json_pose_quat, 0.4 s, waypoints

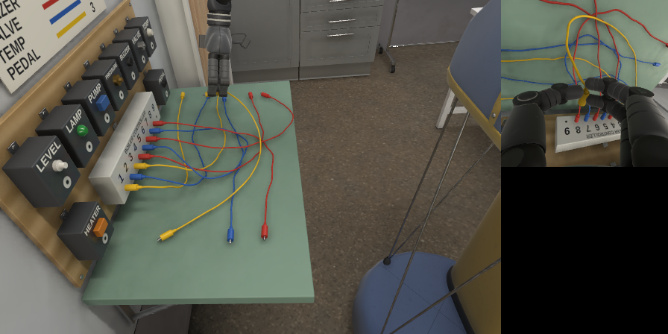R 708 -273 954, 15 31 -94, -23 93 27, 2, tips 0 -13 159, 15 10 160, -15 14 161. Base. Camera 534 523 1410, 10 -73 -67, -99 -4 -9
{"arm": {"position": [0.708, -0.273, 0.954], "rotation": [0.095, -0.104, 0.979, 0.148], "gripper": 0.002, "thumb": [0.000, -0.013, 0.159], "index": [0.015, 0.010, 0.160], "middle": [-0.015, 0.014, 0.161]}, "base": [0.000, 0.000, 0.000]}

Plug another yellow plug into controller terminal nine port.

{"arm": {"position": [0.810, -0.267, 0.900], "rotation": [0.089, -0.085, 0.981, 0.150], "gripper": 0.000, "thumb": [0.000, 0.005, 0.147], "index": [0.015, -0.004, 0.152], "middle": [-0.015, -0.003, 0.152]}}
